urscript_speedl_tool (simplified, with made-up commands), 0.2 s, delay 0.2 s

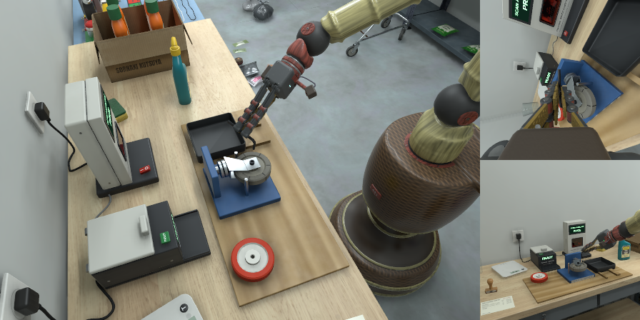R -8 582 593, -63 53 -57, 25 83 50, 5. Camera 754, -3 77 64, 100 3 0

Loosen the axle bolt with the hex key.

speedl(in_tool([-0.004, 0.022, 0.020, 0.01, -0.02, 0.10]), a=5)
rq_move(254)
